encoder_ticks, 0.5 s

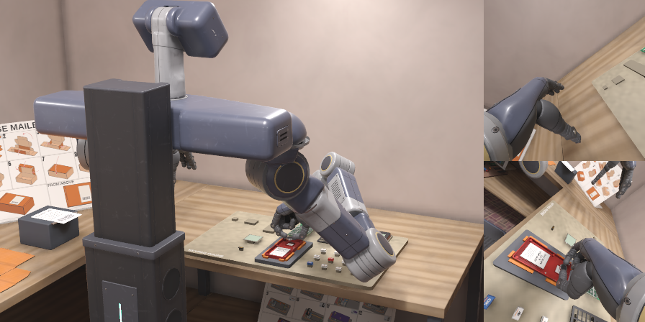R joints 39 46 -63 90 75 -87 -53, 449 -81 35, -1 3 -100, 1 100 3, 5, tips 18 32 107, 18 60 108, 6 43 68, -10 41 61, -21 40 55. L joints 7 25 8 128 9 -101 -9, 467 251 161, 26 0 -97, -97 0 -26, 96, tips 15 12 123, 21 -106 124, 4 -106 125, -13 -107 122, -28 -104 102. Torso joints 520. Base. Camera -1191 -782 760, 86 44 -28, 45 -89 -2
2496,2573,1332,3074,2904,1057,1444,5,18,32,107,18,60,108,6,43,68,-10,41,61,-21,40,55,2130,2327,2134,3501,2152,896,1941,96,15,12,123,21,-106,124,4,-106,125,-13,-107,122,-28,-104,102,520,0,0,2048

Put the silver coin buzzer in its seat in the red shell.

2500,2559,1325,3067,2893,1066,1430,1,18,33,106,18,58,108,6,44,69,-10,41,61,-21,40,55,2130,2327,2134,3501,2152,896,1941,96,15,12,123,21,-106,124,4,-106,125,-13,-107,122,-28,-104,102,520,0,0,2048
